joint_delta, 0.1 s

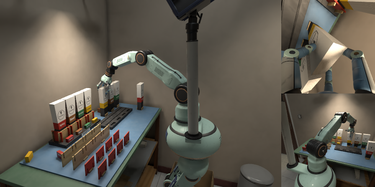R joints 22 50 55 16 47 -30, 712 -246 244, 44 0 -90, 90 0 44, 47, tips 0 -44 146, 21 15 143, -21 15 143. Torso joints 303. Base. Camera -99 1122 693, 31 -91 -29, -95 -32 1

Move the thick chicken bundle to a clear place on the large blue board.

R500499503503495497482t500517497i492492497m507493497 B500500500
